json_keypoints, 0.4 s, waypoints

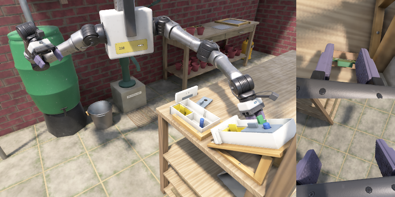R 272 -447 307, 49 42 -76, 68 -73 4, 94. L 805 353 77, 59 15 -79, 25 -97 0, 40. Base. Camera 1256 -259 624, -81 24 -54, 32 95 -6
{"right": {"points": [213.2, -497.6, 398.9, 233.6, -405.8, 305.1, 311.3, -489.1, 309.7]}, "left": {"points": [733.5, 334.9, 171.8, 812.2, 324.2, 77.1, 797.6, 382.1, 77.2]}, "base": [0.0, 0.0, 0.000]}

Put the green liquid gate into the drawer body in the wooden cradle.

{"right": {"points": [213.4, -497.6, 398.9, 233.8, -405.7, 305.1, 311.5, -489.0, 309.7]}, "left": {"points": [733.9, 334.7, 172.1, 807.8, 343.2, 77.4, 802.9, 362.6, 77.4]}}
